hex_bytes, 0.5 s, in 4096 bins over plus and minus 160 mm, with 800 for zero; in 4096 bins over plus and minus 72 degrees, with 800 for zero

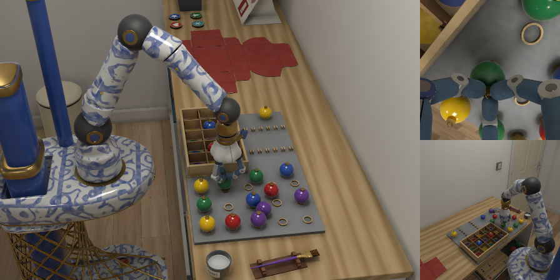R 44 1127 1215, -1 100 0, 38 0 -93, 7, tips 0 -14 132, 8 5 132, -9 5 133. Base. Camera 1191, 0 63 78, 100 0 0

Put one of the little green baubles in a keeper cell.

933610524800800800FFF800800800800800800800800800800800800
